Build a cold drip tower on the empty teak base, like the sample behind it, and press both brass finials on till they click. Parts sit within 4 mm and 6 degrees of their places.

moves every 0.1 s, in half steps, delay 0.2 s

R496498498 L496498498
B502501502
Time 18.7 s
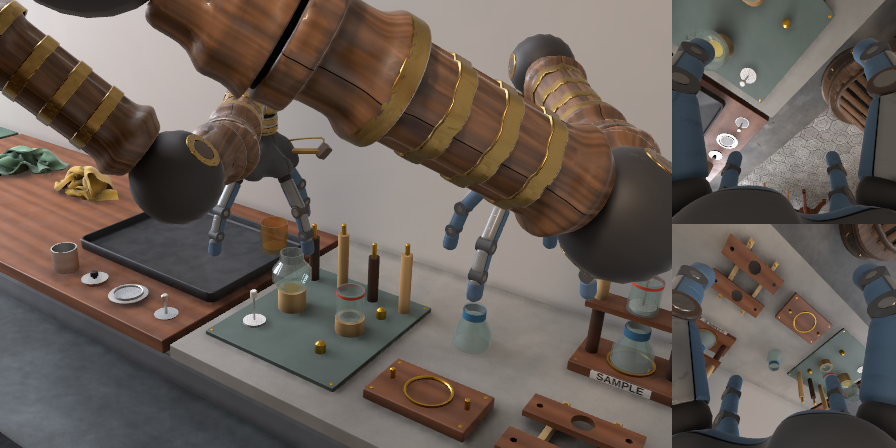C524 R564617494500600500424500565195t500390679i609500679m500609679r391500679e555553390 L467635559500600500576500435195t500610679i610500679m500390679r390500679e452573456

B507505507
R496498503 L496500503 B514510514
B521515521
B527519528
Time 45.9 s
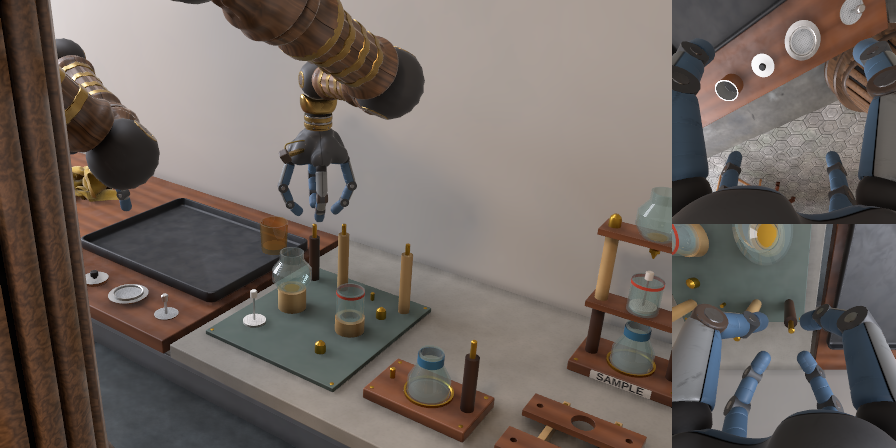C524 R487656634500600499484501599059t500460679i540500679m500539679r460500678e514562536 L366644616500600500594500466195t500610679i610500679m500390679r390500679e416590525

R504510502
hold
R500498496
hold
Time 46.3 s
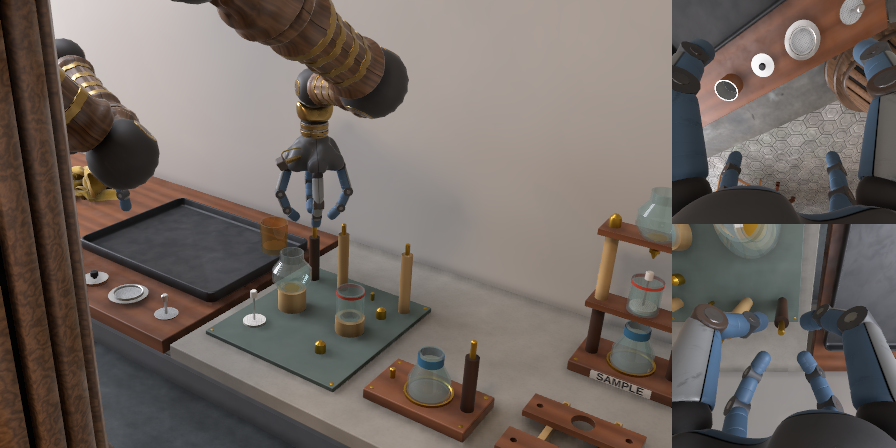C524 R487660635500600500484500599059t500460679i540500679m500539679r460500678e512563537 L366644615500600500594500466195t500610679i610500679m500390679r390500679e416590525

hold
R499518497t500504500i495500500m500495500r504500500
R501540498t500510500i489500500m500489500r510500500
R500558496t500511500i488500500m500488500r511500500
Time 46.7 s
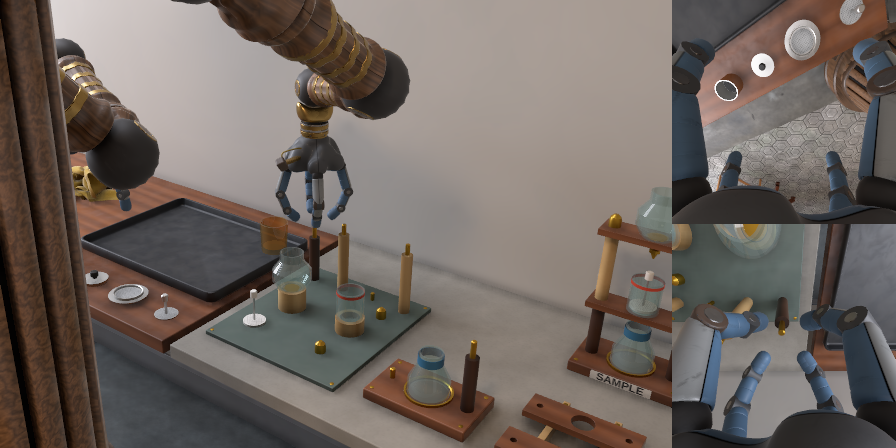C524 R487661635500600500484500599058t500461679i539500679m500539679r461500678e512563536 L366644615500600500594500466195t500610679i610500679m500390679r390500679e416590525

R500562496t500511500i487500499m500487499r511500500
R499552497t500512500i487500499m500487499r512500500
R500536496t500512500i488500500m500488500r512500500
R500516496t500507500i495500500m500495500r511500500
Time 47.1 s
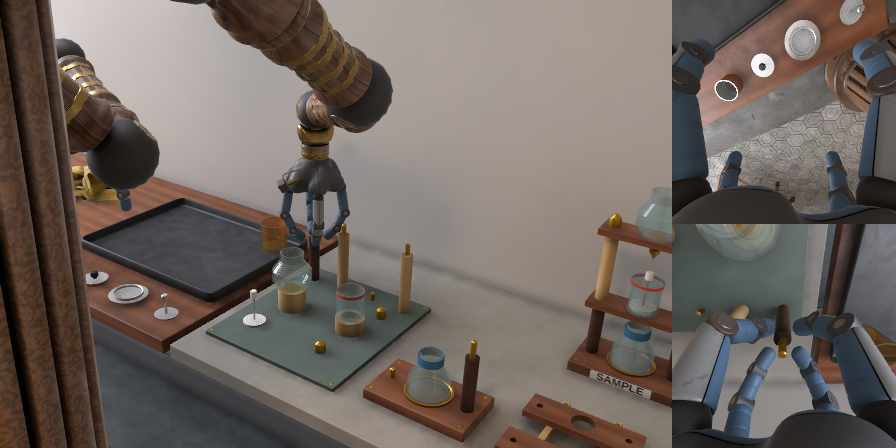C524 R488673635500600499484501599034t500473679i527500679m500526679r472500679e506567537 L366644616500600500594500466195t500610679i610500679m500390679r390500679e416590525

Ri495500500m500498500r506500500
Rt500505497i493500496m500491495r507500496
Rt500514492i480500488m499478487r519500488
Rt500518489i474500483m499472483r525500483
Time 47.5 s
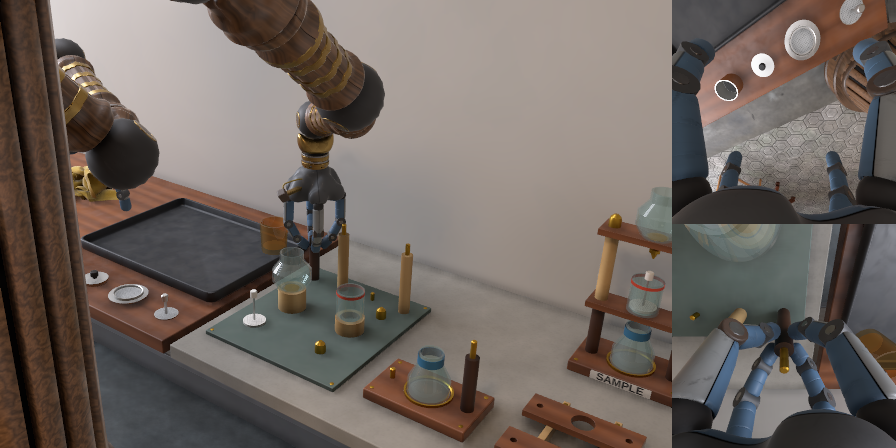C524 R488677634500600500484500599021t500480679i520500680m500521680r480500680e503568538 L366644615500600500594500466195t500610679i610500679m500390679r390500679e416590525

R499498497
R499494497i476500485
R499480497e506488507
R499460497
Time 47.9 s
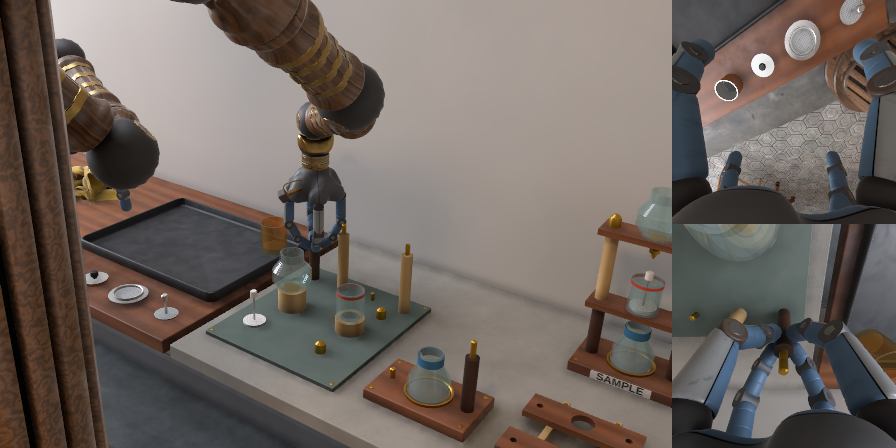C524 R488677635500600500484500599017t500482678i518500678m500519679r480500679e503568538 L366644616500600500594500466195t500610679i610500679m500390679r390500679e416590525

R500436496t500518489i475500484m499472482r526500483
R501420489t500519489i473500483m499471482r528500482
R508410473t500521487i470500480m499468478r531500479
R518408453t500523485i468500477m499465475r533500476e570480465
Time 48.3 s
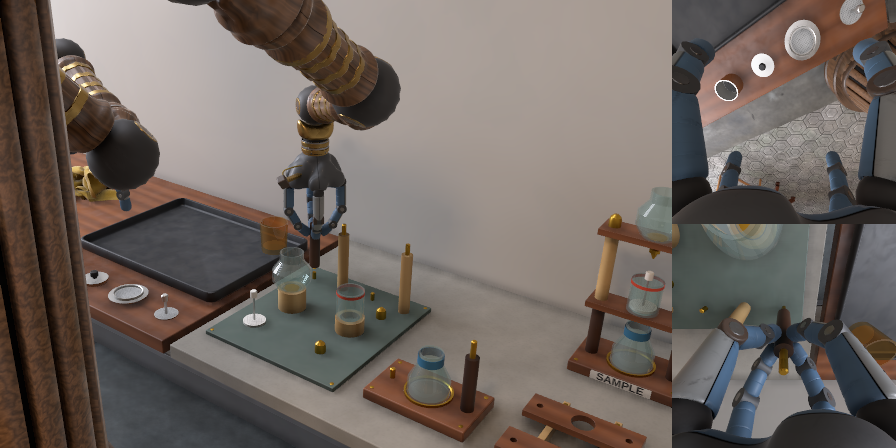C524 R488664634500600500484500599017t500482678i518500678m501519679r480500679e512565535 L366644616500600500594500466195t500610679i610500679m500390679r390500679e416590525

R527424429e576488448
R533446412m499465476e574502433
R538470401e567512424
R540486397e558518415
